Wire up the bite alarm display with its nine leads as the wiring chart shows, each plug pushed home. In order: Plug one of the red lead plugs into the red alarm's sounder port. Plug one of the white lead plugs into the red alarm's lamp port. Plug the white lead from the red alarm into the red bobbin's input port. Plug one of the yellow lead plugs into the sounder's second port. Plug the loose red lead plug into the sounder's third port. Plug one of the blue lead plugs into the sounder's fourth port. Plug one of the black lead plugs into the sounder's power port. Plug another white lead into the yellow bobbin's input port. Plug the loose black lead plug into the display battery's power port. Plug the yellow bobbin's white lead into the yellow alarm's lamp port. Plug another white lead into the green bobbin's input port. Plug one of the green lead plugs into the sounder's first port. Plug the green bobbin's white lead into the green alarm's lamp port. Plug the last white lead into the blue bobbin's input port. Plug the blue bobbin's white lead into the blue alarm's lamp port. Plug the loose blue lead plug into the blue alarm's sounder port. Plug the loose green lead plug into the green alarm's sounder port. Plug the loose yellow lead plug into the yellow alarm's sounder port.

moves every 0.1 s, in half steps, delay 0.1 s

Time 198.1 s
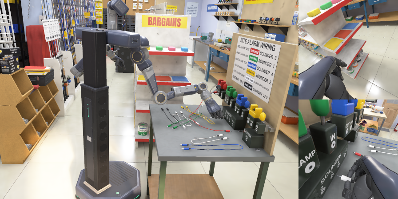C520 R626659620550587506512500401001t517534606i518557608m507544567r490541560l479540554e522630626 L444621776522597486447500415072t515512623i515394624m506456574r490460566l479461559e361617732

hold
hold
hold
hold
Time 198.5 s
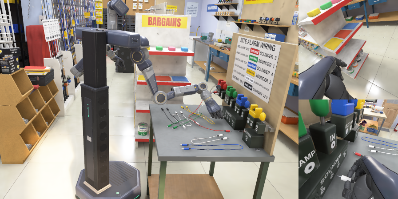C520 R625659620550587506511500401001t517534606i518557608m507544567r490541560l479540554e522630626 L444621776522597486447500415072t515512623i515394624m506456574r490460566l479461559e361617732

R498488504t501505498i501495498m500500501l500500501
R498472508502500501500t501508496i501492496m500501500r500500499l500500499
R498452514504500500500t502509495i502491495m500501498r500501498l500501498e516490494
R497436521504500500500t501510495i502491495m500500497r500501497
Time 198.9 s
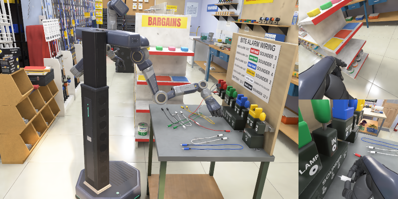C520 R625655621549587506511501401000t517535606i518556608m507544567r490541560l478540554e522630626 L444621776522597486447500415072t515512623i515394624m506456574r490460566l479461559e361617732

R495420524506502501500i502490494m500500497l500501498
R495412531508502502500t501509496i502491495r500501498
R492420540508502502500t501511495i502489494m500501498
R489434548508502502500t502513493i503488492l500500499
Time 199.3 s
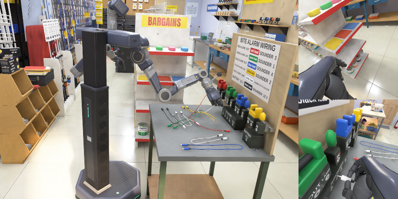C520 R625637627549586510510506401000t518535606i520556608m507544564r490543557l478542552e528626626 L444621776522597486447500415072t515512623i515394624m506456574r490460566l479461559e361617732

R480454561511502501500t502515492i502486491e525484516
R477474573511504501500e518490522
R481498579511504501500i503486491e512494530
R489514581511504501500t502514492r500501499
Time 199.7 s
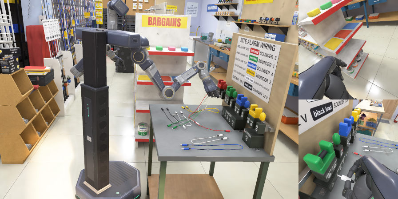C520 R621629643549586515508513401000t517536606i518556608m507545563r490543556l478541551e534623630 L444621776522597486447500415072t515512623i515394624m506456574r490460566l479461559e361617732

R499524572510502502500t501509495i502491494m500500499l500501499
R508526559508500502500i501491495
R510522540506500501500l501500500
R507516523i502491495
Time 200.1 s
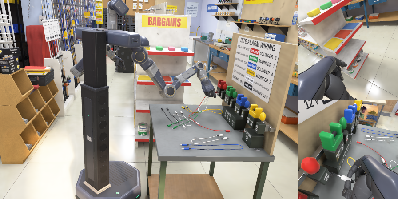C520 R621635658549585520506520402000t517536606i518556608m507545562r490544555l477542550e535622637 L444621776522597486447500415072t515512623i515394624m506456574r490460566l479461559e361617732

R502506510
R501500503
hold
hold
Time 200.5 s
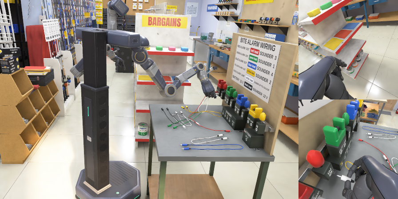C520 R622636660548585521506521402000t517536606i519556608m507545562r490544555l478542550e536621639 L443621776522597486447500415072t515512623i515394624m506456574r490460566l479461559e361617732

hold
hold
hold
hold
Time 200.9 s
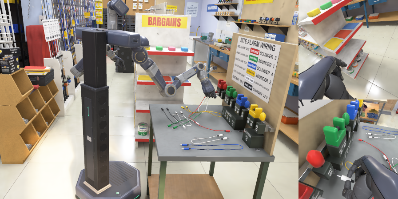C520 R622636660548585521506521402000t517536606i519556608m507545562r490544555l478542550e536621639 L444621776522597486447500415072t515512623i515394624m506456574r490460566l479461559e361617732

R501498498501502503500
R503498499499502506500
R507498499499502511500
R511498501500502515500
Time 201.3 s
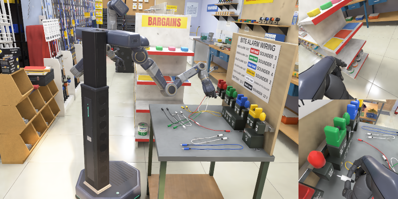C520 R623636660546587520504521402000t517536606i519556608m507545562r490544555l478542550e537620640 L443621776522597486447500415072t515512623i515394624m506456574r490460566l479461559e361617732

R511498501499502513500
R509498500499502511500
R507498499
R507498499
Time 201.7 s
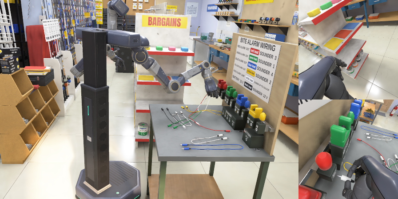C520 R625636660538591519501520402000t517536606i519556608m507545562r490544555l478542550e542615642 L444621776522597486447500415072t515512623i515394624m506456574r490460566l479461559e361617732

R507498499
R507498499
R511498501500502500500
R515496500
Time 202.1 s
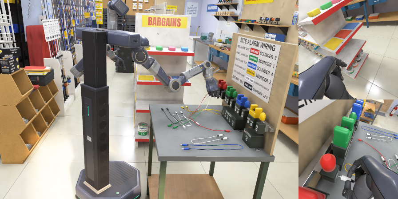C520 R627636660537591519500520402000t517535606i519556608m507545562r490544555l478542550e544614643 L443621776522597486447500415072t515512623i515394624m506456574r490460566l479461559e361617732

R518496500500502500500t503510495i502490494m500500501
R518498500500504500500t503512494i502488493
R515498500t504514493i502486491
R513496500t504516491i501484489
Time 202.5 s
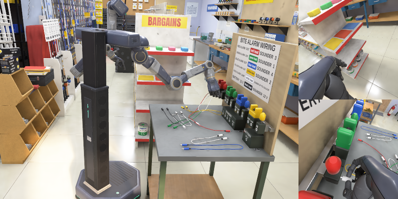C520 R630636660537591518498520402000t516536606i520557608m507545563r490544555l478542550e546611644 L443621776522597486447500415072t515512623i515394624m506456574r490460566l479461559e361617732

R512498499t505518490i504483488
R512498499t505519489i504481487
R513498500
R514498498
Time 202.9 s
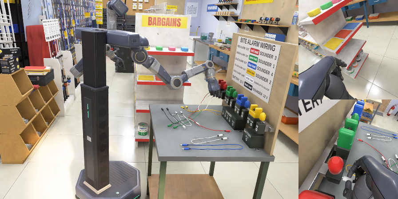C520 R630636661537591518498520402000t516536606i518557609m507545563r490544555l478542550e547610645 L443621776522597486447500415072t515512623i515394624m506456574r490460566l479461559e361617732

R516498499t506519489i504481486
R516498499
hold
R512496497
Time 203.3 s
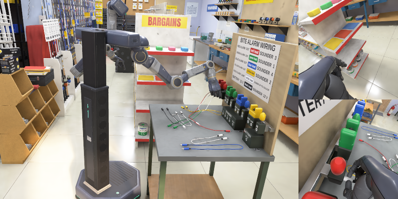C520 R631636661537591518498520402000t516536606i519557609m507545563r490544555l478542550e547609645 L443621776522597486447500415072t515512623i515394624m506456574r490460566l479461559e361617732

R514496498
hold
Rt504519488
hold
R505498498
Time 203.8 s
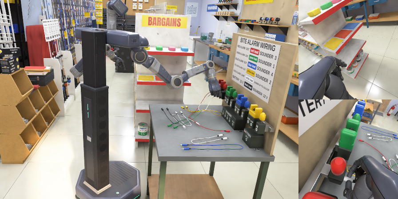C520 R631636661537591518498520402000t515536606i519557609m507545563r490544555l478542550e547609645 L443621776522596486447500415072t515512623i515394624m506456574r490460566l479461559e361617732

R496498498
R495498497
hold
Rt504515491i503484489m500500499
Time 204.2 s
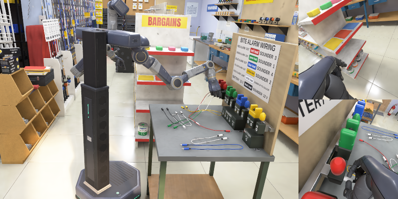C520 R631636661538591518498520402000t515536606i519557609m507545563r490544555l478542550e547610645 L444621776522597486447500415072t515512623i515394624m506456574r490460566l479461559e361617732

Rt503510495i502488493r500500499
Rt503508496i502490494
hold
hold
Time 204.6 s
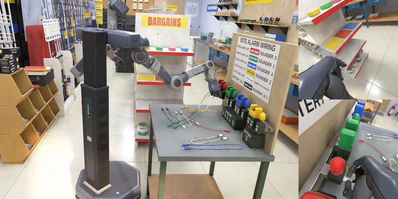C520 R631636661537591518498520402000t516536606i520557609m507545562r490544555l478542550e547610645 L444621776522597486447500415072t515512623i515394624m506456574r490460566l479461559e361617732

Rt502511494i501489493m500500501r500500501
Rt502513493i501487491
Rt502515491i500485489
Rt503517490i499483488
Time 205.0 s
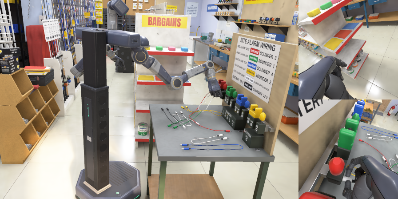C520 R631636660538591518498520402000t517536606i523557609m507545563r490543556l478542551e546610645 L443621776522597486447500415072t515512623i515394624m506456574r490460566l479461559e361617732

Rt504513493i502487492m500500499r499500499
hold
R497498496t504515491i503485490
Rt504516490i504484489
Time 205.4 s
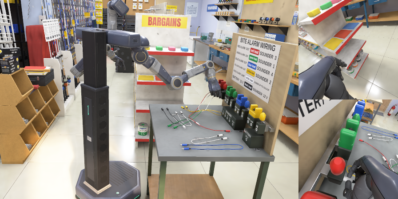C520 R631636661538591518498520402000t516536606i519557609m507545562r490543555l478542551e547610645 L444621776522597486447500415072t515512623i515394624m506456574r490460566l479461559e361617732

Rt504517490m500500501
Rt502508496i502492495
Rt500499500i501500500m500500499
Rt500498500i500502500m500500499
Rt500496501i499503500
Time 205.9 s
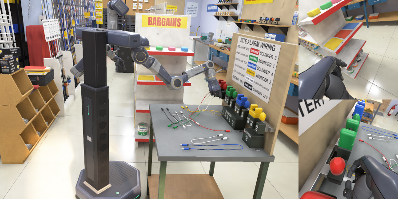C520 R631636661538591518498520402000t516536606i519557609m507545562r489543555l478542551e547610644 L444621776522597486447500415072t515512623i515394624m506456574r490460566l479461559e361617732

Rt500496501i499504500
Rt501495501i499506500m500499504r500499502l500499501
Rt501498499i499505499m500498507r500498506l501498505
Rm500498508r500498504l500499504
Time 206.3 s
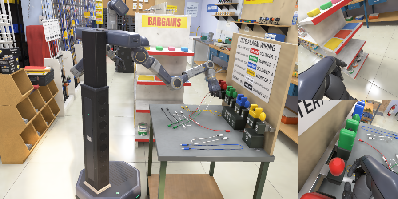C520 R631636660538591518498520402007t516531607i518561609m507545562r489543556l478541551e547610644 L444621776522597486447500415072t515512623i515394624m506456574r490460566l479461559e361617732

Rt501501499i500500499m500499507r501497504l500500505
Rm500501506r501498504l500499504
Rl501499504
Rr500500502
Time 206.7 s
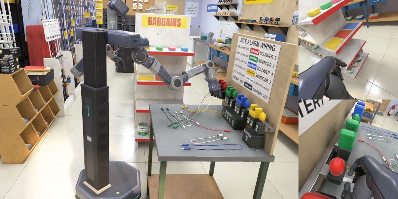C520 R631636660538591518498520402008t517530606i518564608m507543571r490540561l478540556e547610644 L444621776522597486447500415072t515512623i515394624m506456574r490460566l479461559e361617732

Rr500500502
Rl500500501
R496496498
R494492499r500501501
R487484499
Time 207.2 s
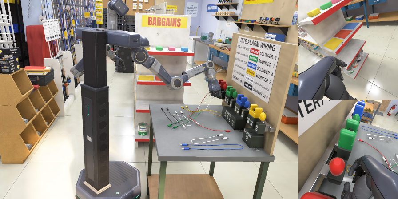C520 R631636660538591518498520402008t517531606i518564608m507544574r491539565l479539559e547610644 L444621776522597486447500415072t515512623i515394624m506456574r490460566l479461559e361617732

R479476497
R470474497500496500500
R463474498498490499500e491514482
R463480498498484499500
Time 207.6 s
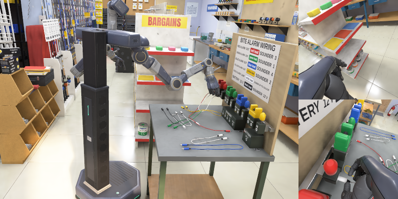C520 R627631660538591519499520402008t517531606i518564608m507544574r491540566l478539560e545612643 L444621776522597486447500415072t515512623i515394624m506456574r490460566l479461559e361617732

R465492499498478499500
R469504501498472499500
R473512501497468496500
R475516502497466496500
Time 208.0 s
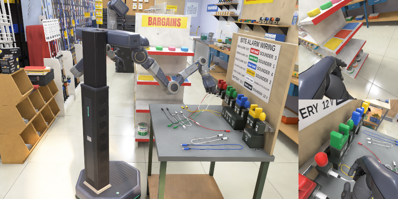C520 R619629661535591523515519403008t517531606i518564608m507544574r491540566l478539560e540617638 L443621776522597486447500415072t515512623i515394624m506456574r490460566l479461559e361617732

R475516502497466496500
R475516502497466496500
R474516503499464497500
R474516503499464497500
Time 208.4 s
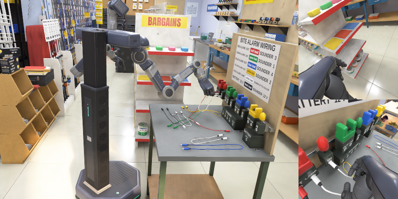C520 R614633662531591529541515410008t517531606i518564608m507544574r491540566l478539560e532624633 L444621776522597486447500415072t515512623i515394624m506456574r490460566l479461559e361617732

R475516502498466495500
R475516502498466495500e456522480
R475516502500466496500e458520481
R475516502500466496500
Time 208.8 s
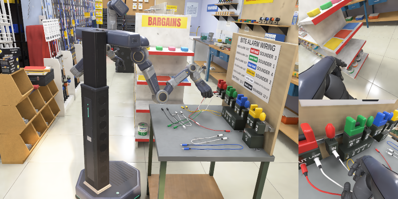C520 R608637663524590536564513424008t517531606i518564608m507544574r491540566l478539560e522630629 L443621776522597486447500415072t515512623i515394624m506456574r490460566l479461559e361617732

R475516502500466496500
R474516503502466496500
R474516503502466496500
R475516502500466496500
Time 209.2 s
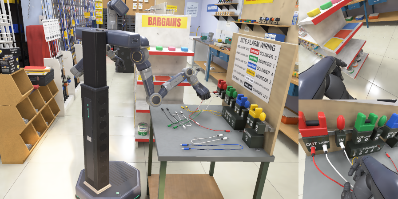C520 R603641664517590541582510444008t517531606i518564608m507544574r491540566l478539560e512634627 L443621776522597486447500415072t515512623i515394624m506456574r490460566l479461559e361617732

R475516502500466496500
R475518502502464496500
R477518502502464496500
R476516504502466496500
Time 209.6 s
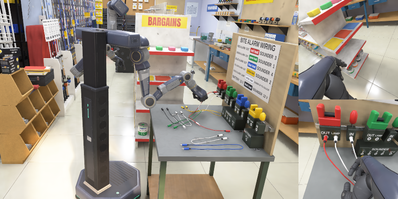C520 R598644665509589544593508465008t517531606i518564608m507544574r491540566l478539560e503637628 L443621776522597486447500415072t515512623i515394624m506456574r490460566l479461559e361617732

R474516503502466496500
R475516502502466496500
R477516502502466496500
R474516503504464495500
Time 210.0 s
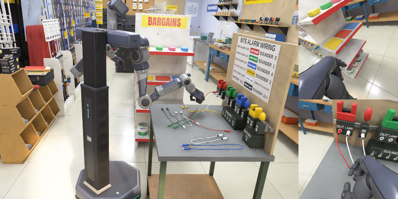C520 R591648666498588547600505494008t517531606i518564608m507544574r491540566l478539560e498638629 L443621776522597486447500415072t515512623i515394624m506456574r490460566l479461559e361617732

R471516504504464495500
R467516504504466497500
R460514506503466499500
R457512507503468499500
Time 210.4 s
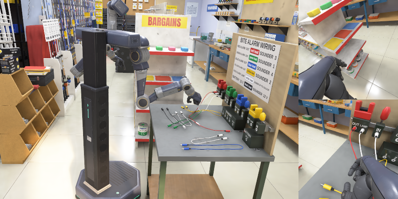C520 R585652667488587547598502521008t517531606i518564608m507544574r491540566l478539560e495639630 L443621776522597486447500415072t515512623i515394624m506456574r490460566l479461559e361617732

R457512507504472497500
R466508506503478499500
R477504502500486500500
R487502500500492500500
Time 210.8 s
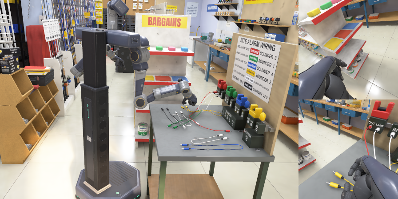C520 R576655669479587545591500541008t517531606i518564608m507544574r491540566l478539560e492639632 L443621776522597486447500415072t515512623i515394624m506456574r490460566l479461559e361617732

hold
hold
R501500498
hold
R497500501498500499500
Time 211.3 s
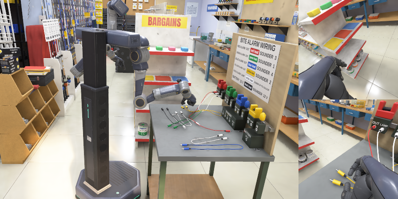C520 R574655669478587544590500544008t517531606i518564608m507544574r491540566l478539560e491639632 L443621776522597486447500415072t515512623i515394624m506456574r490460566l479461559e361617732

R493504510493500497500
R489510519485500493500
R482514529478500490500
R479516535474502486500
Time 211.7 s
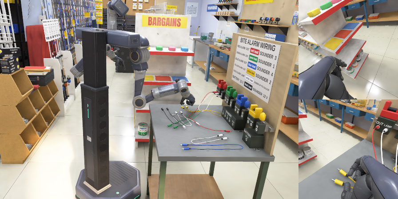C520 R573656671480590539590500544008t517531606i518564608m507544574r491540566l478539560e489639633 L443621776522597486447500415072t515512623i515394624m506456574r490460566l479461559e361617732

R480518533474502486500
R486520526478500490500
R491524515489500495500
R496528503496500498500
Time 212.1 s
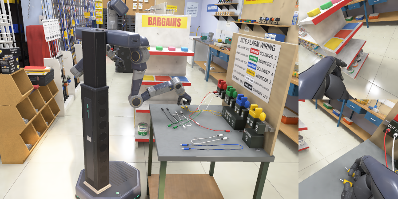C520 R569661678489597521590500544008t517531606i518564608m507544574r491540566l478539560e483639637 L443621776522597486447500415072t515512623i515394624m506456574r490460566l479461559e361617732

R502526492
R507516485
R507508479
R510508474504500502500
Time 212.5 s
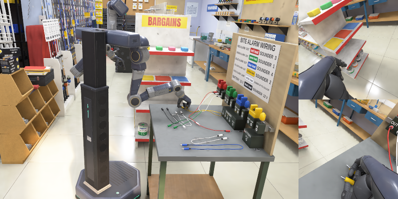C520 R570665677490597520590500544008t517531606i518562607m507544574r491540566l478539560e481639638 L443621776522597486447500415072t515512623i515394624m506456574r490460566l479461559e361617732

R510508478514500509500i499502501
R507506485521500512500
R504502491525500512500
R500500496527500513500
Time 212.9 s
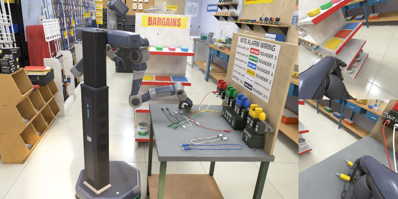C520 R572667674486595529590500544008t517531606i518564608m507544574r491540566l478539560e483639638 L444621776522597486447500415072t515512623i515394624m506456574r490460566l479461559e361617732

R500500496523500513500
R499500497516500508500
hold
R498500499502500501500
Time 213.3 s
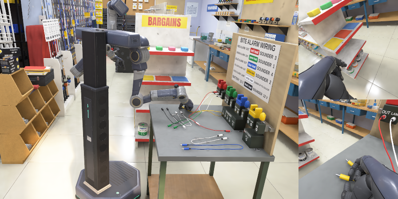C520 R571667674478587544590500544009t517531606i518564608m507544574r491540566l478539560e485639637 L443621776522597486447500415072t515512623i515394624m506456574r490460566l479461559e361617732

hold
Rr499500500
hold
R501498498
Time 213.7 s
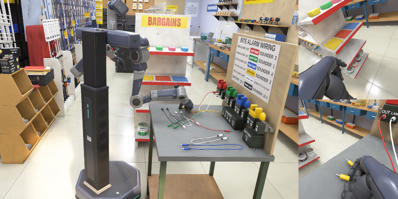C520 R571667674478587545590500544009t517531606i518564608m507544574r490540566l478539560e485639637 L443621776522597486447500415072t515512623i515394624m506456574r490460566l479461559e361617732

R501500498
hold
R501500498
hold
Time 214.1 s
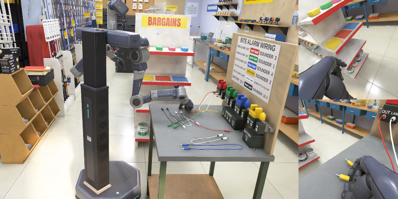C520 R571667674478587545590500544009t517531606i518564608m507544574r490540566l478539560e485639636 L443621776522597486447500415072t515512623i515394624m506456574r490460566l479461559e361617732

hold
Rr501500500
hold
hold
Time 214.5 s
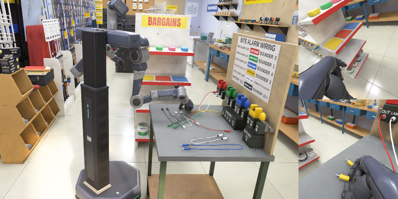C520 R572667674478587545590500544009t517531606i518564608m507544574r490540566l478539560e485639636 L443621776522597486447500415072t515512623i515394624m506456574r490460566l479461559e361617732

hold
hold
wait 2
R501502503500496500500r499500501
R501504507500494500500
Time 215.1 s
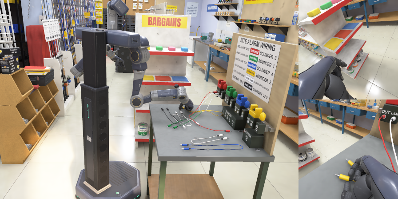C520 R572667674478587545590500545009t517531606i518564608m507544574r491540566l478539560e485639636 L443621776522597486447500415072t515512623i515394624m506456574r490460566l479461559e361617732

hold
R499502502502498501500t500500501r500501500
Rt500504500i500496500
hold
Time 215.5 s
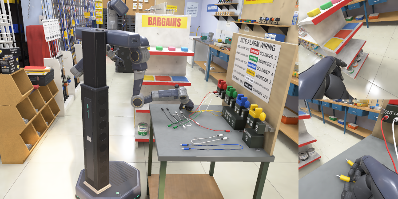C520 R572667675477587544588500547008t517531606i518564608m507544574r490540566l478539560e487639635 L443621776522597486447500415072t515512623i515394624m506456574r490460566l479461559e361617732

Rt500504500i501495500
Ri501495500
Ri501495500
Rt500498500i500499500
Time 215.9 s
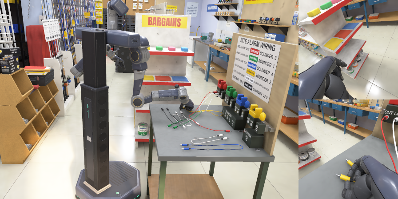C520 R572667675477587544588499547002t518534606i519558608m507544574r490541566l478539560e487639635 L443621776522597486447500415072t515512623i515394624m506456574r490460566l479461559e361617732

Rt500502499i500497498m500500499r500500498l501500499
Rt500503499i500496498m500500497r500500497l501500497
hold
Rt500503499m500500497r500500497l501500497
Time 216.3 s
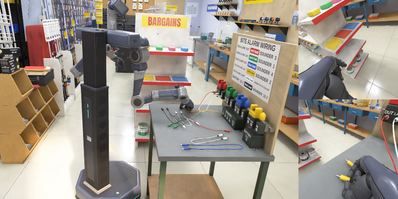C520 R572667675477587544588499547001t518534606i519557607m507544572r490541564l479539558e487639635 L443621776522597486447500415072t515512623i515394624m506456574r490460566l479461559e361617732

Rm500500497r500500497l500500498
R498494499m500500497l500500498
R498488499i501496499m500500497r500500497l500500498
R498480499500500500500m500500497l500501498
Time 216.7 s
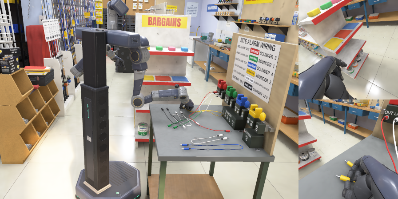C520 R572666675477587544588500547001t517535606i518557608m507544568r490540561l479539555e487639635 L443621776522597486447500415072t515512623i515394624m506456574r490460566l479461559e361617732

R498472499t500502499i500497499r500501498
R498468499e511498485
R499470497m500500501r500501500l500500501e511498485
R500480496r500500501
